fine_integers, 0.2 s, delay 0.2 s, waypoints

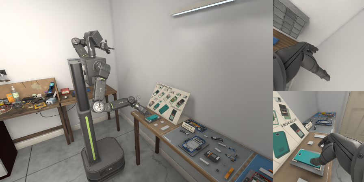R 376 -415 843, 68 0 -73, -1 -100 -1, 32, tips 13 9 104, 12 70 105, 5 36 62, -8 34 55, -18 33 50. L 420 445 1371, 96 17 -22, 23 -92 31, 81, tips 13 10 103, 18 -89 104, 3 -90 105, -11 -90 102, -24 -88 86. Base. Camera -242 -1222 1439, 49 80 -35, 84 -53 -3
37575,-41535,84341,-29173,265,-11534,3155,1270,881,10447,1225,6959,10540,548,3633,6225,-842,3381,5526,-1793,3305,5010,41951,44457,137138,23115,5845,19045,8060,1265,1033,10331,1772,-8902,10426,334,-8952,10525,-1053,-9010,10210,-2362,-8792,8571,0,0,0

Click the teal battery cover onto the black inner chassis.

33356,-41470,86941,-28980,266,-12008,3265,1222,886,10449,1237,7001,10543,549,3654,6181,-844,3383,5541,-1749,3293,4977,41893,44536,137125,23110,5847,19044,8060,1265,1033,10331,1772,-8902,10426,334,-8952,10525,-1053,-9010,10210,-2362,-8792,8571,-1,20,1
